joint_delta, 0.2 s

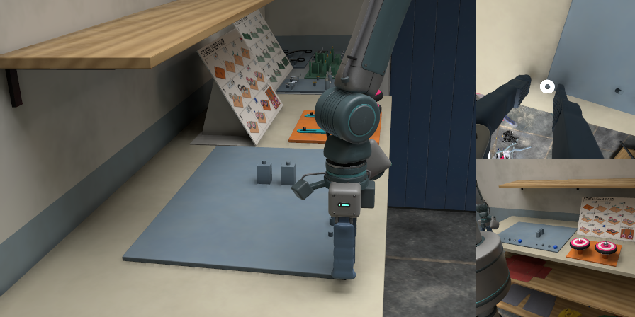R joints -18 58 100 -1 23 -142, 553 165 30, 0 -1 -100, -33 -94 1, 44. Torso joints 320. Base. Camera 818 1022 536, -10 -93 -34, -99 13 -5

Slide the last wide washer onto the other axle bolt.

R499494498503509652489 B500500500
